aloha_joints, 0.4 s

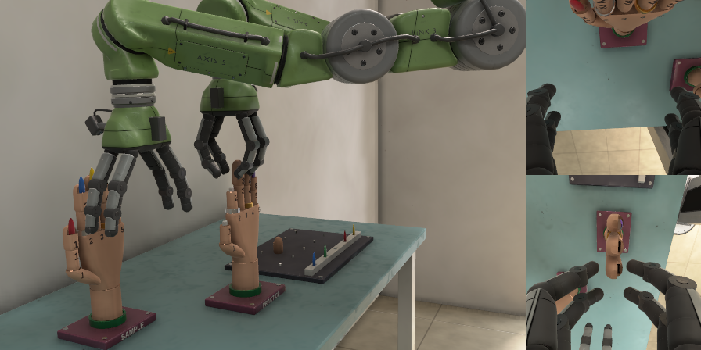R joints -53 26 50 30 130 134 -5, 411 246 1041, 0 0 -100, -99 -15 0, 30, tips 18 -23 146, 18 23 147, -18 20 146, -18 -20 146. L joints 36 -18 92 30 133 130 -173, 424 449 1007, 0 0 -100, 0 -100 0, 126, tips 18 74 147, 18 -74 147, -18 -74 147, -18 74 147. Torso joints 813. Base. Camera -144 1014 1185, 53 -83 -16, -84 -54 -3
[0.631, -0.320, 1.598, 0.525, 2.320, 2.272, -3.023, 1.00, 0.018, 0.074, 0.147, 0.018, -0.074, 0.147, -0.018, -0.074, 0.147, -0.018, 0.074, 0.147, -0.928, 0.462, 0.872, 0.517, 2.277, 2.342, -0.092, 0.24, 0.018, -0.023, 0.146, 0.018, 0.023, 0.147, -0.018, 0.020, 0.146, -0.018, -0.020, 0.146, 0.813, 0.000, 0.000, 0.000]

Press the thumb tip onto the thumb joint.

[0.631, -0.320, 1.598, 0.525, 2.320, 2.272, -3.023, 1.00, 0.018, 0.074, 0.147, 0.018, -0.074, 0.147, -0.018, -0.074, 0.147, -0.018, 0.074, 0.147, -0.923, 0.468, 0.919, 0.487, 2.246, 2.387, -0.151, 0.22, 0.019, -0.022, 0.147, 0.018, 0.022, 0.146, -0.018, 0.022, 0.146, -0.018, -0.023, 0.146, 0.813, 0.000, 0.000, 0.000]
